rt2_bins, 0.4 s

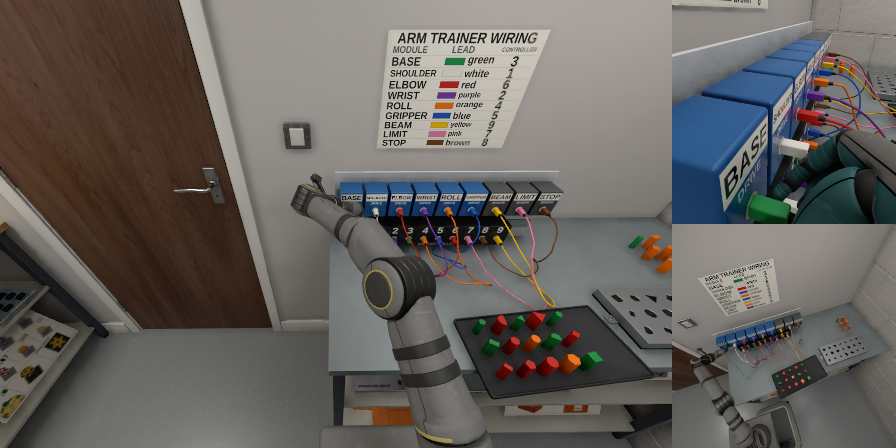R 671 108 180, 66 -4 -75, -7 -100 0, 13, tips 13 22 104, 13 58 105, 5 36 62. Base. Camera 26 159 667, 77 -1 -63, -1 -100 0

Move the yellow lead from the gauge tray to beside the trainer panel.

0 104 114 160 113 100 151 213 128 128 128 128 128 128 128 128 128 128 128 128
